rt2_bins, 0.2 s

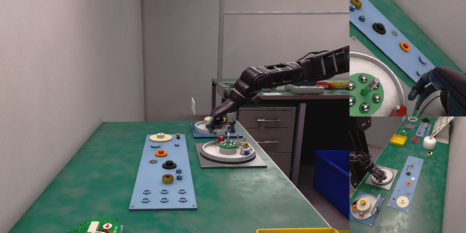R 447 -302 48, 0 -1 -100, 98 19 0, 15, tips 14 20 90, 14 59 92, 5 36 62, -8 33 55, -18 33 50. Base. Camera 445 591 332, 16 -96 -24, -99 -16 -1

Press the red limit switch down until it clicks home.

0 128 128 134 128 128 128 206 128 128 128 128 128 128 128 128 128 128 128 128 128 128 128 128 128 128
